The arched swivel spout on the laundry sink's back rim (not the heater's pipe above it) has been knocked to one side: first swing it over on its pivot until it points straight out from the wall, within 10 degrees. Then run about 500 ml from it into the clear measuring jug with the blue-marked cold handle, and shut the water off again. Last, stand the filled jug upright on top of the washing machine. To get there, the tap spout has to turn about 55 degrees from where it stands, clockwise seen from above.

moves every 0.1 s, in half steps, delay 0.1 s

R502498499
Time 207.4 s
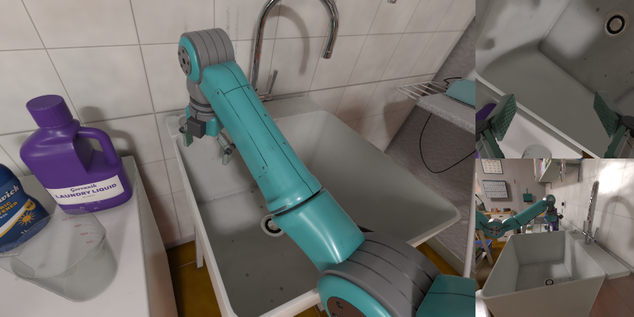C542 R483584352496599512589509455096

R512494502
R527488504501502502500
R543486511498506507500
R553486520496512512500
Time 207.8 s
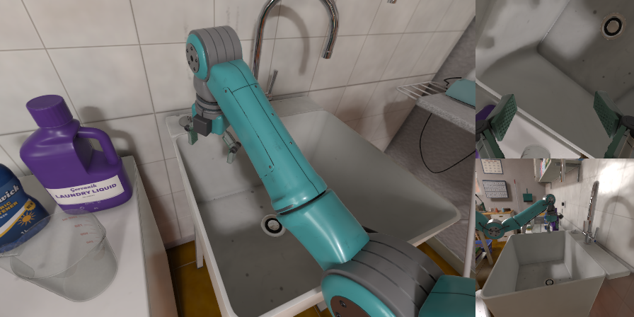C542 R488582353494599512587511453096

R553492526494518517500
R543500528493522520500
R532504526492524523500
R524504523493526524500
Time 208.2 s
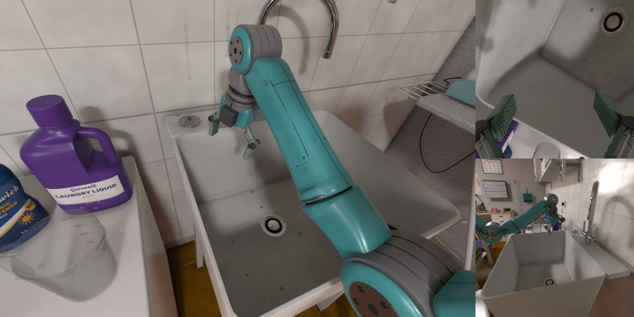C542 R497582359481598509576520439096

R521504520493526524500
R520502518492526523500
R525496514492524523500
R527490509490524523500
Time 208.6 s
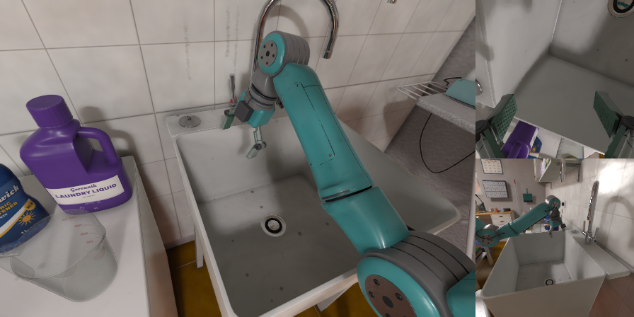C542 R502583363465593508558528423096

R532484505490524523500
R535480501490526523500
R540474497489526522500
R541470495487524522500
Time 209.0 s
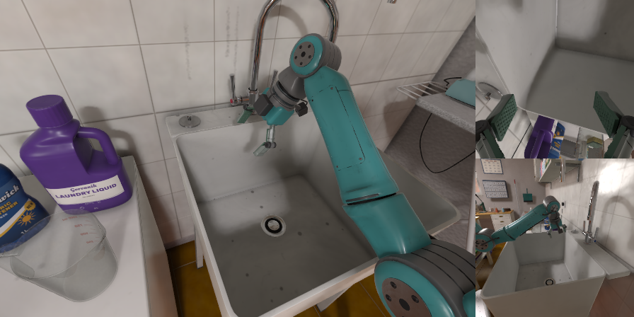C542 R510579364451587509536530412096

R544468491487524522500
R546466490487524522500
R544464491487524522500
R541466490487524522500
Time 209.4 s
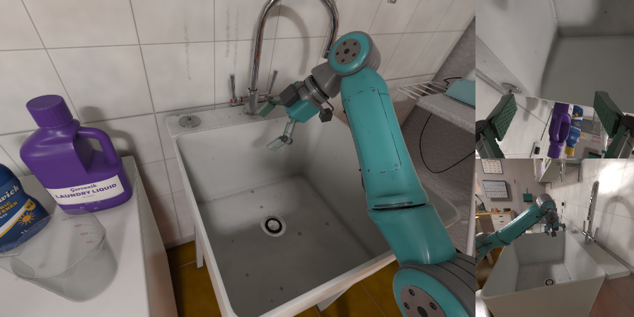C542 R520572363439578512514525404096

R539468491487524522500
R538470493487524522500
R539470495489524522500
R539472495489524522500
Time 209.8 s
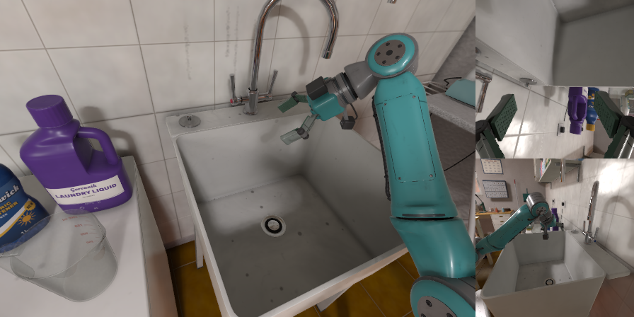C542 R528565361429568518491516402096

R542474496490524523500
R548470500490524523500
R557468503489524522500
R567464506490520519500
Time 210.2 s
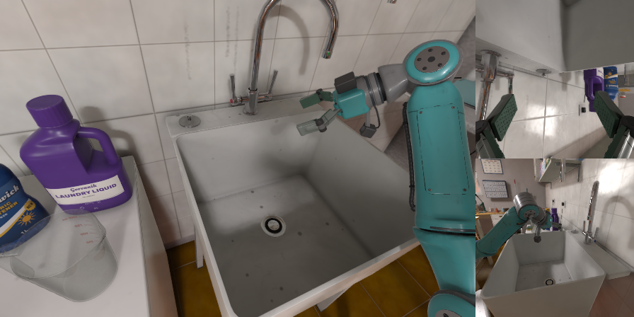C542 R539559361422557527471505405096

R565466506494514513500
R554474506498508505500
R536484503
R515492500
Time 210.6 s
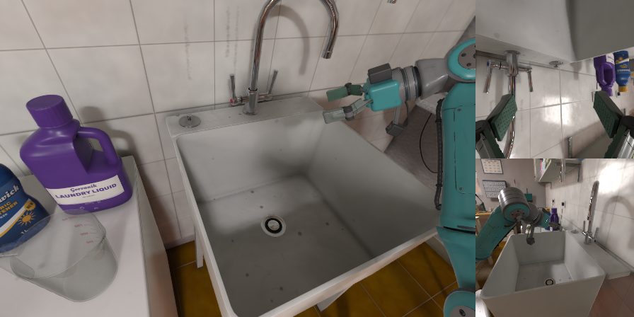C542 R551554363421553531464500407096

hold
hold
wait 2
R501496497501500502500
R500494496
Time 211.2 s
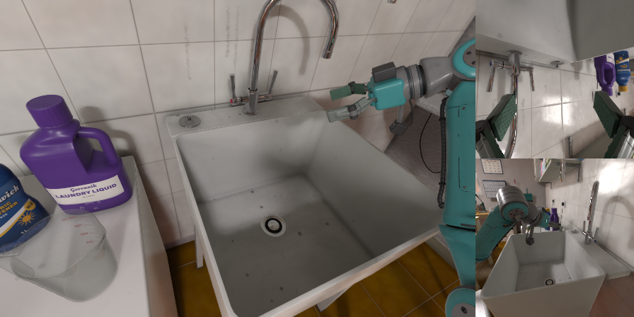C542 R551554363421553531464500407096

R500496496500500500500
R501496497
hold
R502498499500500500468
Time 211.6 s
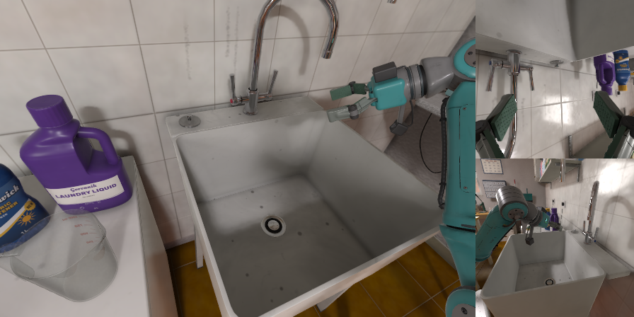C542 R551553363421553531464500407096

R505492507
R514482518501502502500
R524474533505506507500
R533466545508510514500
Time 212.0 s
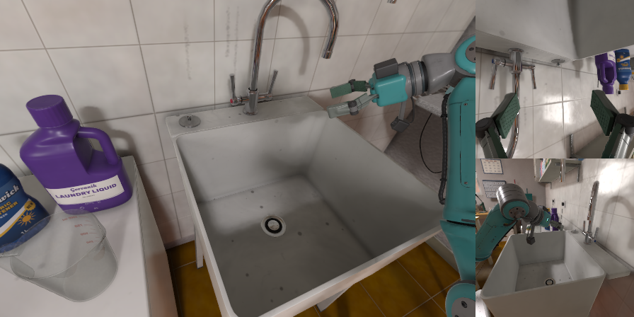C542 R553551366421552532463500407074

R539458555513516521500
R540456562516520524500
R541454565516520524500
R540454568515522526500
